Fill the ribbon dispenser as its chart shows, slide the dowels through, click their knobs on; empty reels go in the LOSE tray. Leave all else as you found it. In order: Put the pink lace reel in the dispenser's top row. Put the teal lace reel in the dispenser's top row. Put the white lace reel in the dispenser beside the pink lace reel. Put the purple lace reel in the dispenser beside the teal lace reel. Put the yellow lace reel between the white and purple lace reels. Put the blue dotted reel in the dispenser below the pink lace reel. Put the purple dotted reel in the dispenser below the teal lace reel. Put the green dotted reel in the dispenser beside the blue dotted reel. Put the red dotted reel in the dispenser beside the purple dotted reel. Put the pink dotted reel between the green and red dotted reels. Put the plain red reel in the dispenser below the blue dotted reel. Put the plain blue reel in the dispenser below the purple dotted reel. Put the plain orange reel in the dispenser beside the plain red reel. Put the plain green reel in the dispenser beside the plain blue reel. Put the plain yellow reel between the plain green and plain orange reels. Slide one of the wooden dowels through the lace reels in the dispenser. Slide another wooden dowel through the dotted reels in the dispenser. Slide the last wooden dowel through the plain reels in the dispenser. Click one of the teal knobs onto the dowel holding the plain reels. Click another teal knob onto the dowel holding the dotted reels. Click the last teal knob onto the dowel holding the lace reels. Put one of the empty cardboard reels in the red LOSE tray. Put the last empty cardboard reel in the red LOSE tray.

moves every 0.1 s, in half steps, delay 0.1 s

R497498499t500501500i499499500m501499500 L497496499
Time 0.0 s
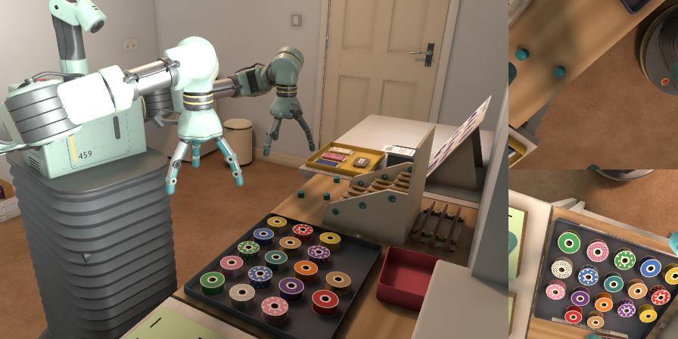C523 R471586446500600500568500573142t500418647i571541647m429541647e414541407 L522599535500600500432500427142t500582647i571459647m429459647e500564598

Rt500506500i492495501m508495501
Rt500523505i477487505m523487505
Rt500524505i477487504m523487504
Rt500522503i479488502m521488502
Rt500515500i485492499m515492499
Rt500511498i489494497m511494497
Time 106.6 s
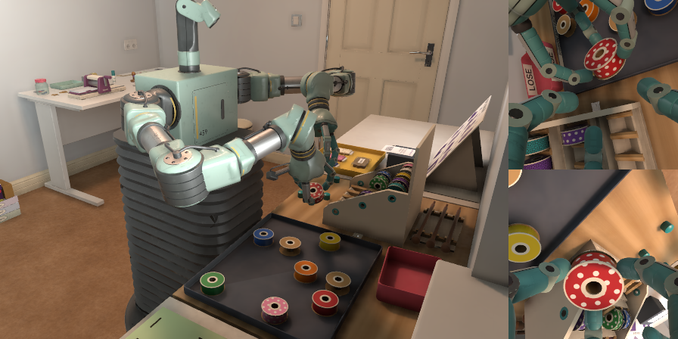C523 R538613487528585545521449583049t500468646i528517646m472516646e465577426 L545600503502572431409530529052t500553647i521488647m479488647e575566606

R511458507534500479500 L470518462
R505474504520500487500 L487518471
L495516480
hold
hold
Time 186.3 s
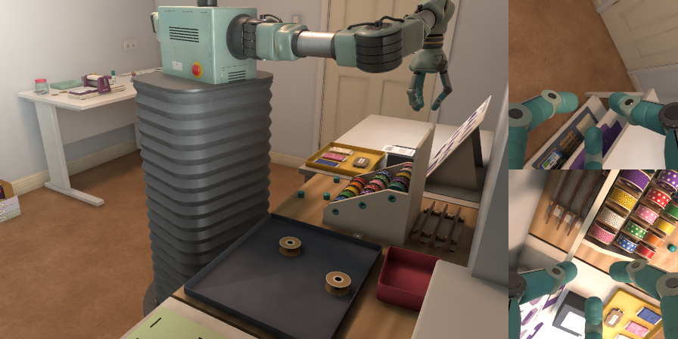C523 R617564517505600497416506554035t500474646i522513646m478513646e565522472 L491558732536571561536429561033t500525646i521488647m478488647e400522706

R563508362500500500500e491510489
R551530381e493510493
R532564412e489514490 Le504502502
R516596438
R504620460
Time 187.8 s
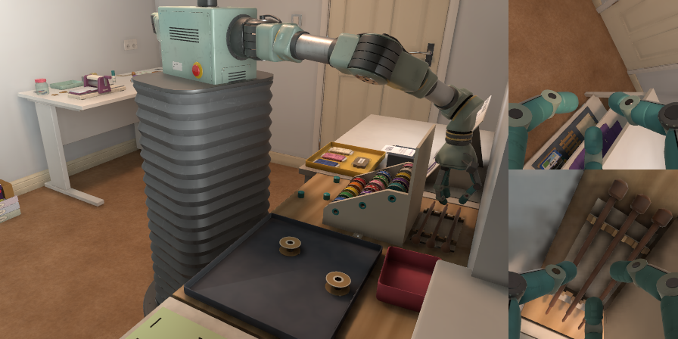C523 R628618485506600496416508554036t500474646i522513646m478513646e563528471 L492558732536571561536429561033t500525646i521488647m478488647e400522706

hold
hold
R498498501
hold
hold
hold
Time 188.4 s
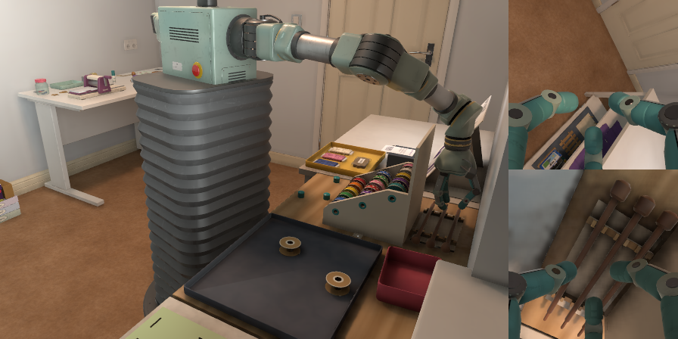C523 R628621485507600495416508554036t500474646i522513646m478513646e564528472 L491558732536571561536429561033t500525646i521488647m478488647e400522706

hold
R498496501
R499496503
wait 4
Rt500504501m499500500
hold
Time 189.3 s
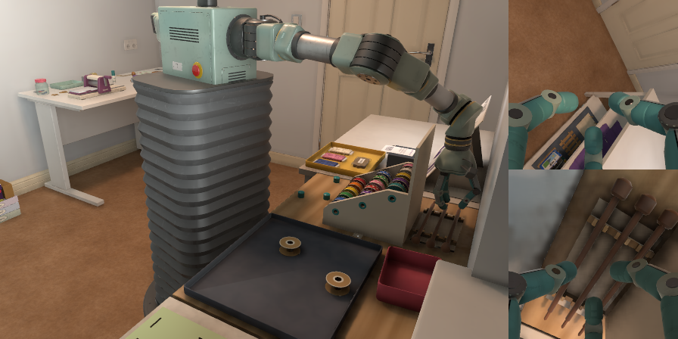C523 R629621485507600495416508554036t500474646i522513646m478513646e565528472 L492558732536571561536429561033t500525646i521488647m478488647e400522706

Rt500504501
Rt500505500
Rt500506499
Rt500505499
hold
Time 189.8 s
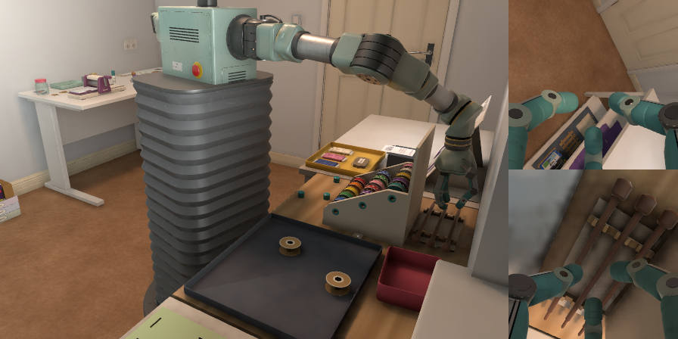C523 R629621485507600495416508554031t500482647i522513646m477513646e565528472 L491558732536571561536429561033t500525646i521488647m478488647e400522706

hold
hold
R497502499
R499510498499500498500
R503526498
R506540499498500497500
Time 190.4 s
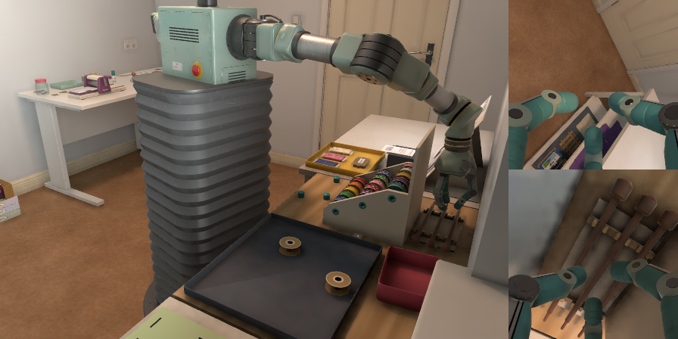C523 R629622485507600495416509554029t500484646i522513646m477513646e565528472 L491558732536571561536429561033t500525646i521488647m478488647e400522706

R508554497
R510560496500498496500
R510560494
R509556492
R507546493499500498500
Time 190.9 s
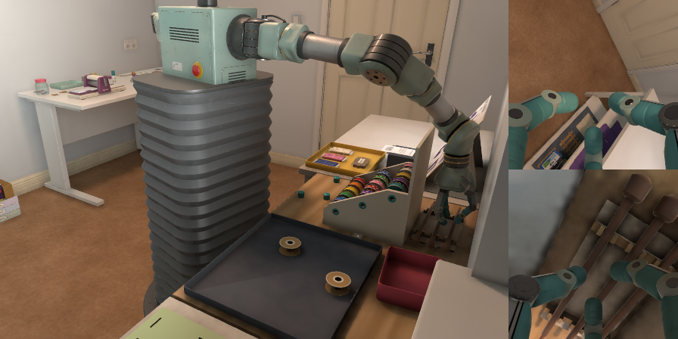C523 R631633485509599495416510554029t500484646i522513646m477513646e571529479 L492558732536571561536429561033t500525646i521488647m478488647e400522706

R506538494
R503526498e515520524
R499516498e507516512
hold
hold
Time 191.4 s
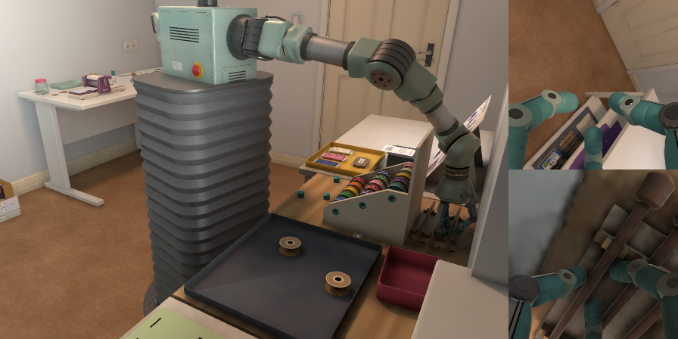C523 R632640484509599494416511554029t500484646i522513646m477513646e576533484 L492558732536571561536429561033t500525646i521488647m478488647e400522706

R498498501
hold
hold
hold
Rt500507500i495497501m505497501
hold
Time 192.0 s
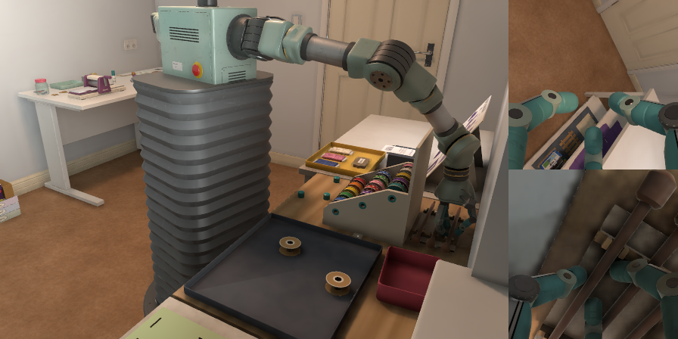C523 R632641484509599494416511554029t500484646i522513646m477513646e576533485 L491558732536571561536429561033t500525646i521488647m478488647e400522706

Rt500508499i495497500m505497500
Rt500509498i493495499m506496499
Rt500511497i493494498m506495499
Rt500512495i493493498m506494499
Rt500515493i493490496m506492498
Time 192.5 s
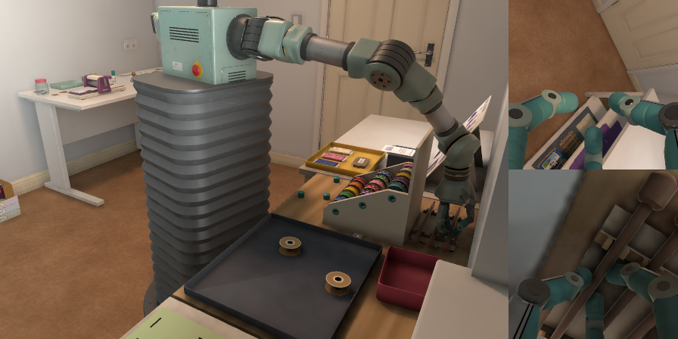C523 R632641484509599494416511554018t500490648i516512648m483512648e576533485 L491558732536571561536429561033t500525646i521488647m478488647e400522706

Rt500517490i494488495m507489496
Rt500517489i495487495m506488495
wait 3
R497490499
R497482499
R496464500
R493444504
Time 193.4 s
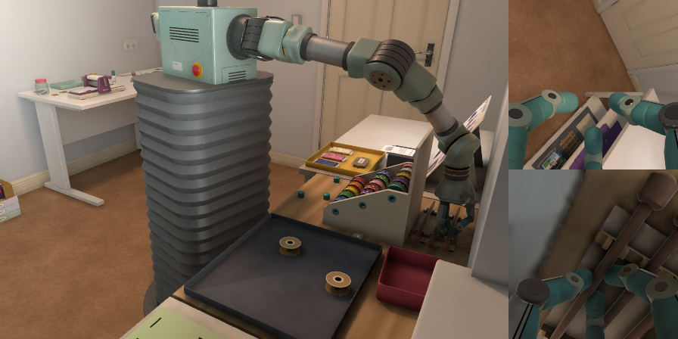C523 R632640484509599494416511554015t500491647i515511647m485511648e575533484 L492558732536571561536429561033t500525646i521488647m478488647e400522706

R489418505
R485396509501500502500
R480372510502500503500
R477354512503500505500
R480344513
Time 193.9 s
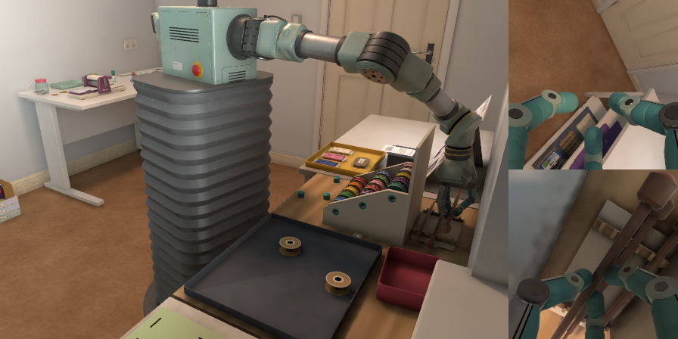C523 R630625485508600495416510554015t500491647i515511647m485511648e568527475 L491558732536571561536429561033t500525646i521488647m478488647e400522706

R483342511502500503500
R489344509
R491346508502500503500
R494348509
R492352510
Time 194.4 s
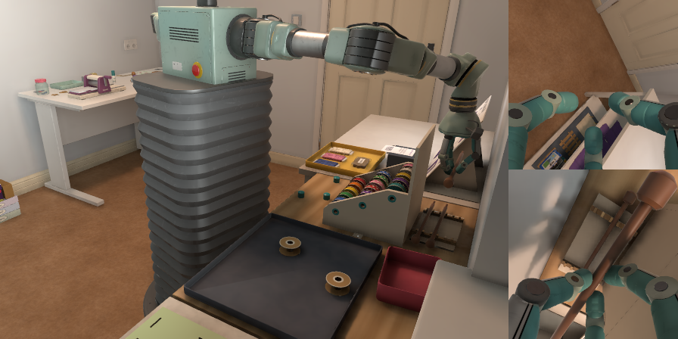C523 R628594487506600497416507554015t500491647i515511647m485511648e558523467 L491558732536571561536429561033t500525646i521488647m478488647e400522706

R488362522500496500500e504492502
R480378536499490498500
R469408568500480496500
R455442598497472492500
R445472624498466489500
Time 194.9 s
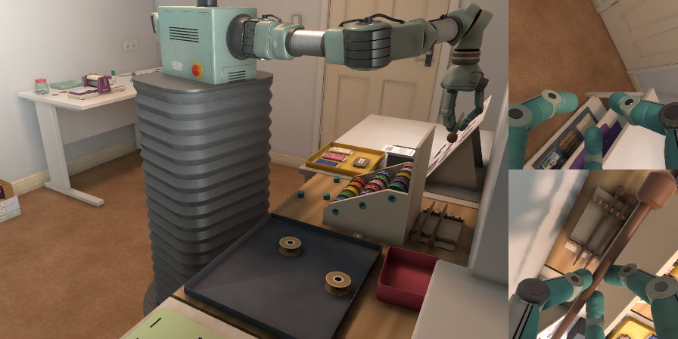C523 R625569493507600497414507551015t500491647i515511647m485511648e557520466 L492558732536571561536429561033t500525646i521488647m478488647e401522706

R441492633497464488500
R450502613500468488500
R461504585500476493500
R476502548501484497500
hold
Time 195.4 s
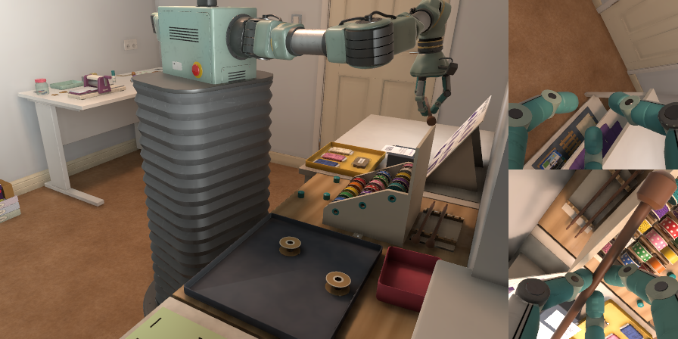C523 R616566516515599498406515531015t500491647i515511647m485511648e558520467 L491558732536571561536429561033t500525646i521488647m478488647e401522706

hold
R497498502
hold
hold
B500500498
B500500491
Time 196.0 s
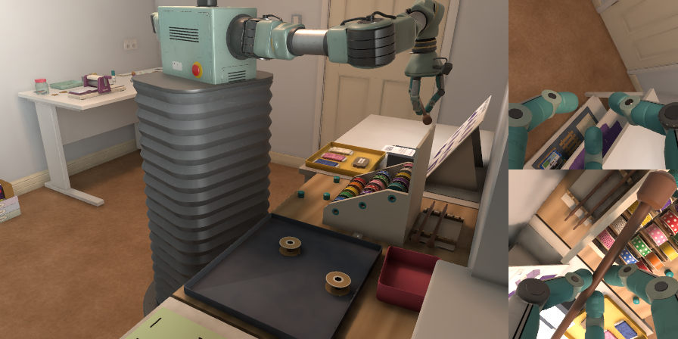C523 R614566519515599499405515527015t500491647i515511647m485511648e559520468 L491558732536571561536429561033t500525646i521488647m478488647e400522706

B500500480
B500500468
B499500458
B499500449
B499500441
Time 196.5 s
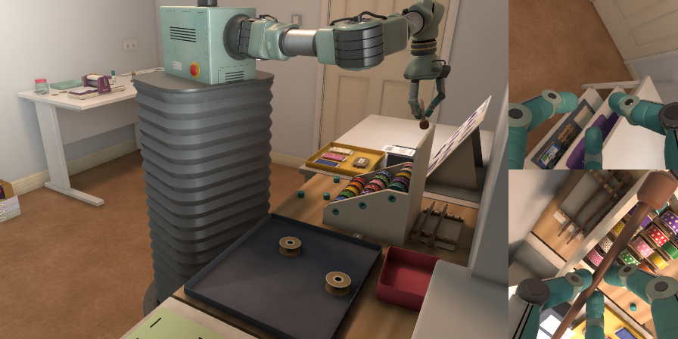C523 R609566505515599497408515535015t500491647i515511647m485511648e549520459 L505558729542571557541429557033t500525646i521488647m478488647e412522710

B499500434
B499500428
B500500424
B499500421
B499500420
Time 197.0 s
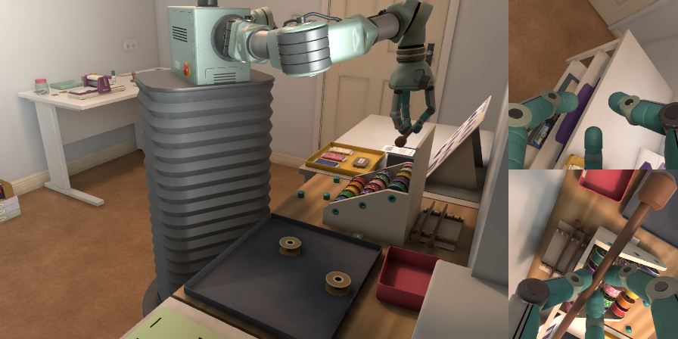C523 R587566469514599494420515557015t500491647i515511647m485511648e518520440 L543558712555571545554429545033t500525646i521488647m478488647e448522717

B499500421
B499500423
B499500426
B499500432
B499500439
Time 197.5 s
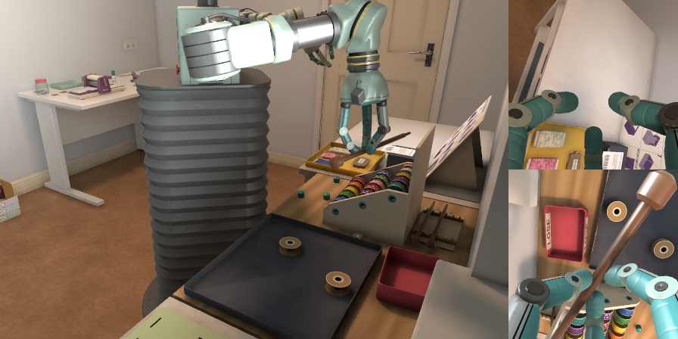C523 R551566436512599490440515578015t500491647i515511647m485511648e476520428 L579558681565571527565429527033t500525646i521488647m478488647e490522714

B500500446
B500500455
B500500465
B499500475
B500500486
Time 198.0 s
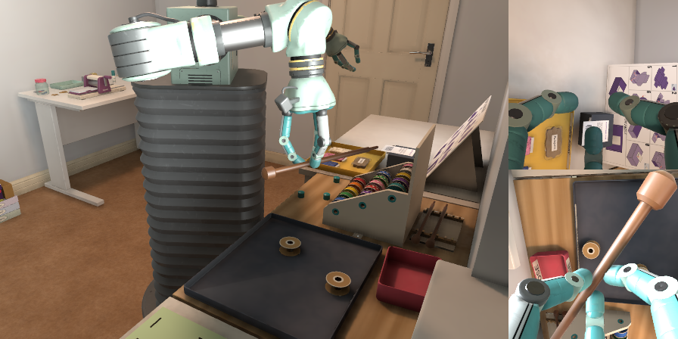C523 R524566421509599488456515588015t500491647i515511647m485511648e448520427 L597558656569571515569429514033t500525646i521488647m478488647e516522705

hold
hold
hold
hold
hold
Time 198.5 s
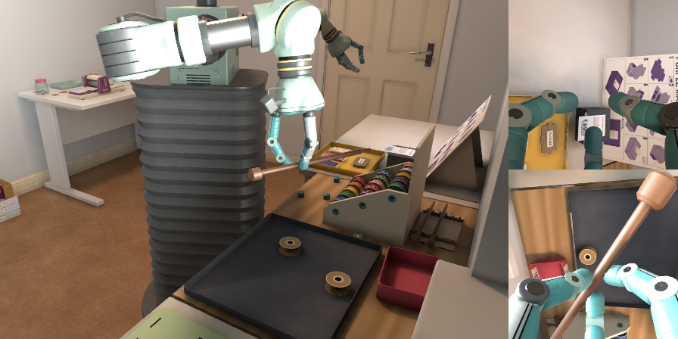C523 R520566420509599488458515589015t500491647i515511647m485511648e445520428 L599558653570571513569429513033t500525646i521488647m478488647e519522704

R508510505499496498500
R522526510496490498500
R548558520493480497500
R571584527491470494500
R588608532489462493500
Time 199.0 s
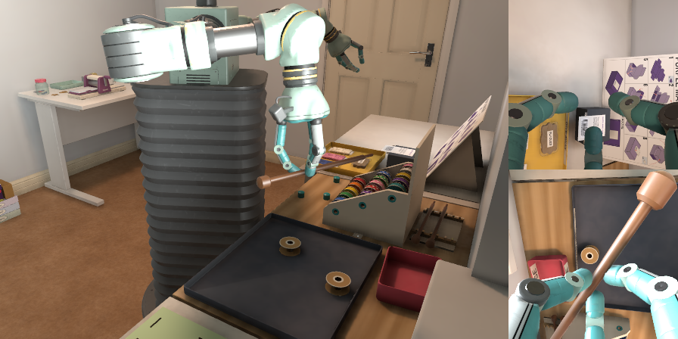C523 R525572421511598486452517586015t500491647i515511647m485511648e447520427 L599558653570571513569429513033t500525646i521488647m478488647e519522704

R598620536486456490500
R598622536486456490500
R593618536486458490500
R589612534488460491500
R585606535488462491500
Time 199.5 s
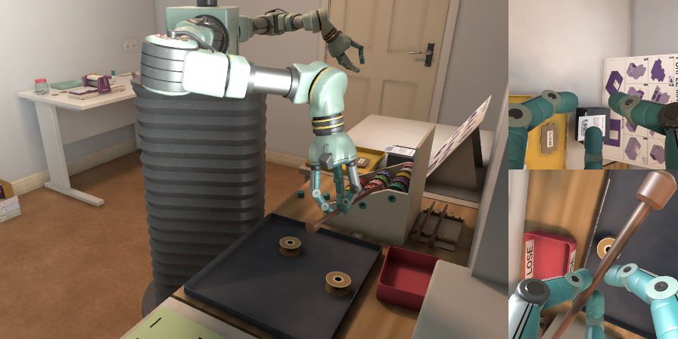C523 R544596428521596483432527568015t500491647i515511647m485511648e462525426 L599558653570571513569429513033t500525646i521488647m478488647e519522704

R579592536490466492500
R572578540491472494500
R561554545494480494500
R547532546
R534514540498494497500e546512509
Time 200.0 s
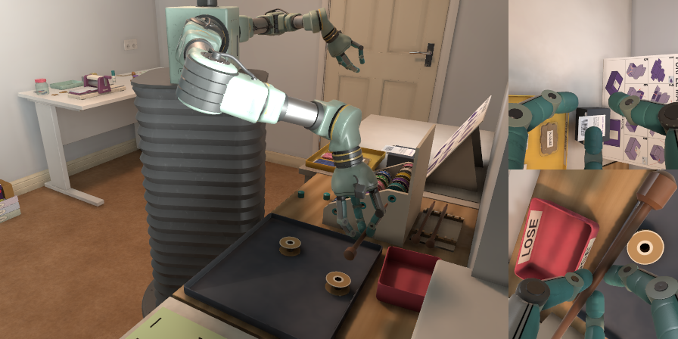C523 R558612434528594482421533552015t500491647i515511647m485511648e477533427 L599558653570571513569429513033t500525646i521488647m478488647e519522704

R521504530
R511498517
R504496510
hold
hold
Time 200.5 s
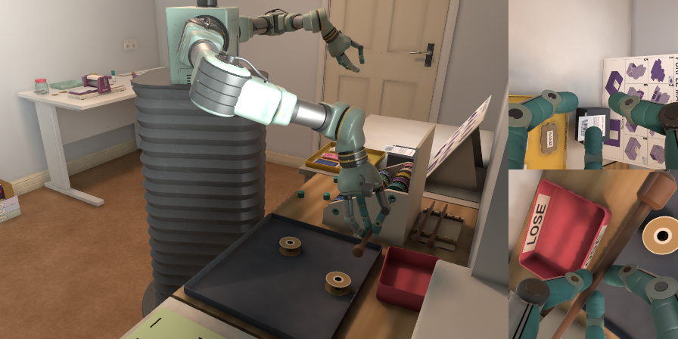C523 R563614440529594482420535549015t500491647i515511647m485511648e483534428 L599558653570571513569429513033t500525646i521488647m478488647e519522704

hold
hold
hold
R494498499
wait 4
R499498503
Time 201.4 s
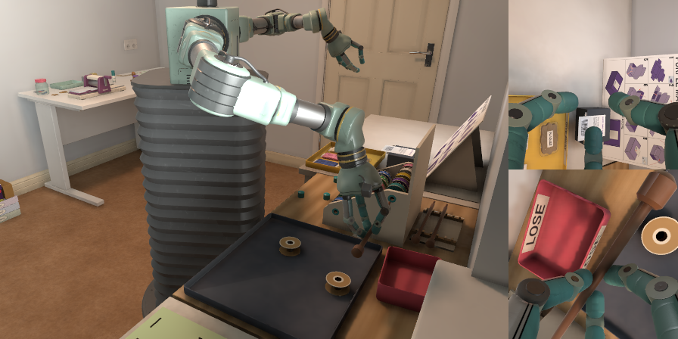C523 R563614440529594482420535549015t500491647i515511647m485511648e483534428 L599558653570571513569429513033t500525646i521488647m478488647e519522704

R500498504
R503498508
R504496514
R507496519
R510496524
R514496527
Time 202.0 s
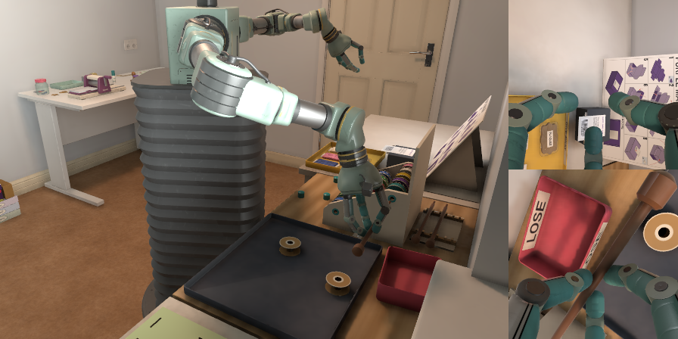C523 R564614441529594482420535549015t500491647i515511647m485511648e484534428 L599558653570571513569429513033t500525646i521488647m478488647e519522704

R516498530
R518498533
R520498537
R524496542
R526496545
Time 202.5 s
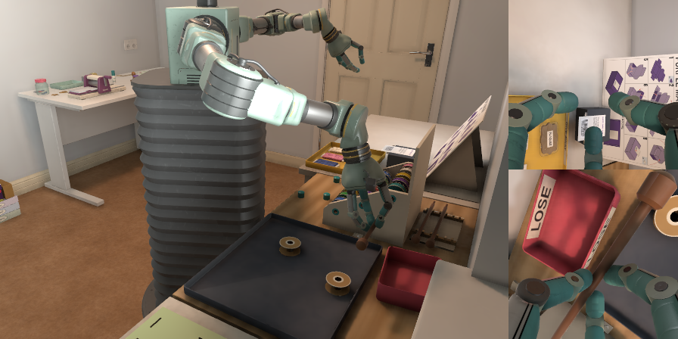C523 R567614447529594482420535549015t500491647i515511647m485511648e489536430 L599558653570571513569429513033t500525646i521488647m478488647e519522704

R527496547
R527496547
R527496547
R527498547
R527498547
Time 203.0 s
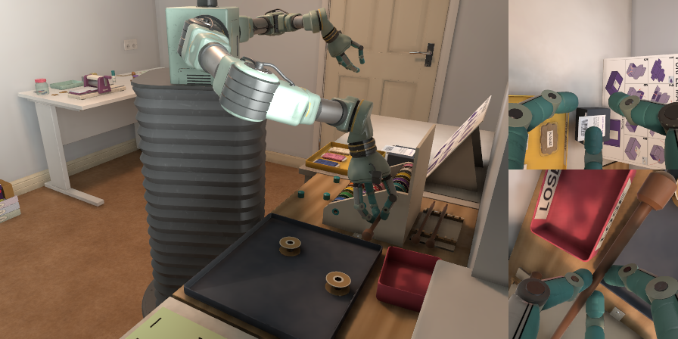C523 R573614456529594482420535549015t500491647i515511647m485511648e497538433 L599558653570571513569429513033t500525646i521488647m478488647e519522704

R527498547
R526498545
R524498542
R518498533
R512498523
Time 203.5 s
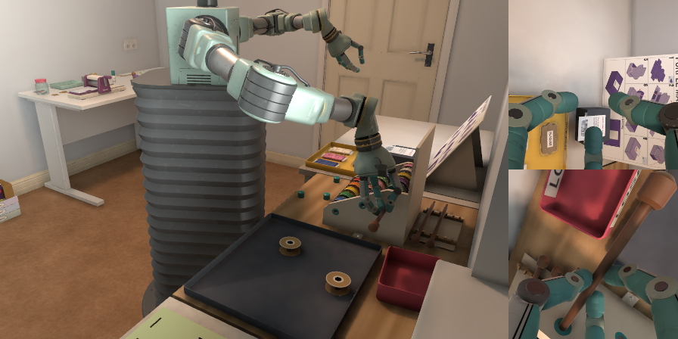C523 R578614464529594482420535549015t500491647i515511647m485511648e505540437 L599558653570571513569429513033t500525646i521488647m478488647e519522704

hold
hold
hold
R498496501
hold
hold
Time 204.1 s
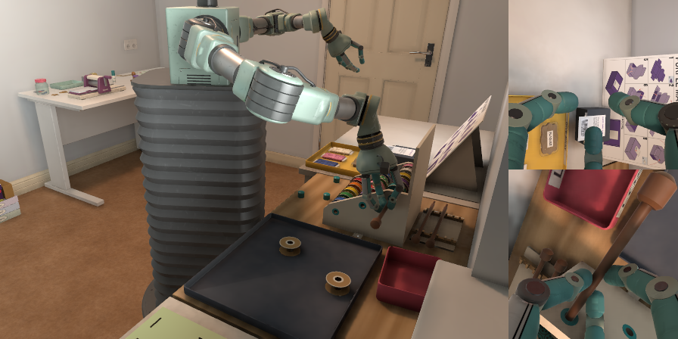C523 R580614468529594482420535549015t500491647i515511647m485511647e507540438 L599558653570571513569429513033t500525646i521488647m478488647e519522704

R498496501t500509496i497494498m500499500
R497492502t500499500i499500500m501500500
R492484503500502500500t500498500i501501500m499500500
R487474501503504501500t500497500i503501500m498500500
R482466494510514501500t500497499i504501499m496501499
R479464485519526505500t500490499i507503499m493503499
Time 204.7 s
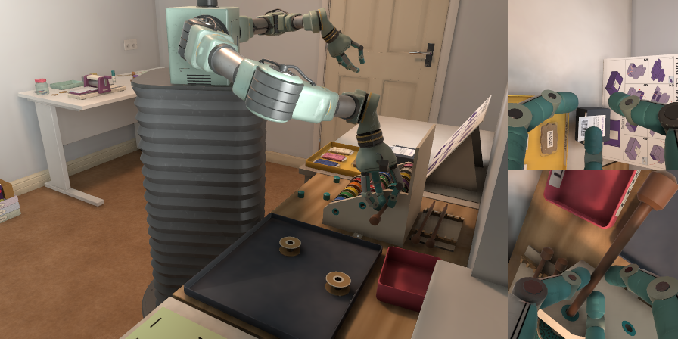C523 R579612468529594482421534550019t500488647i516512648m484512648e507539438 L599558653570571513569429513033t500525646i521488647m478488647e519522704

R478472471530540507500t500487499i508503499m492503499
R477484463536550508500t500490500i504501500m496501500
R481492462535546507500i501499500m499499500
R487496471528536506500
R491496482518522503500
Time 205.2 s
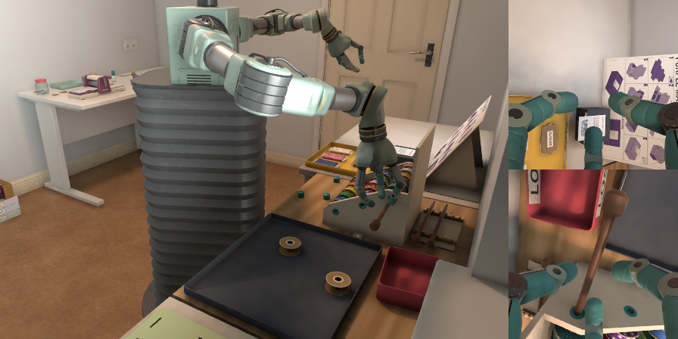C523 R575608464522597493435520573037t500475647i523514647m477514647e501536435 L599558653570571513569429513033t500525646i521488647m478488647e519522704

hold
hold
R498498501500502500500
R498498501
hold
